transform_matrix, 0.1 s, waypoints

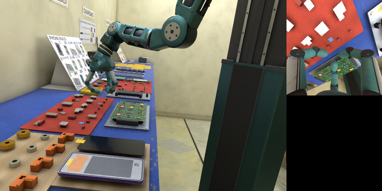R 317 -313 58, -13 5 -99, -99 2 13, 30, tips 0 -27 137, 19 11 137, -19 11 137. Base. Camera 474 456 262, -38 -89 -25, -93 37 9
matrix: -0.029 -0.992 -0.126 0.317 -0.998 0.022 0.050 -0.313 -0.047 0.127 -0.991 0.058; gripper: 0.030; thumb: 0.000 -0.027 0.137; index: 0.019 0.011 0.137; middle: -0.019 0.011 0.137
base: 0.000 0.000 0.000

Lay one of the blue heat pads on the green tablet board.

matrix: 0.148 -0.985 -0.092 0.321 -0.988 -0.152 0.040 -0.319 -0.053 0.085 -0.995 0.056; gripper: 0.023; thumb: 0.000 -0.022 0.137; index: 0.016 0.009 0.137; middle: -0.016 0.009 0.136
base: 0.000 0.000 -0.001
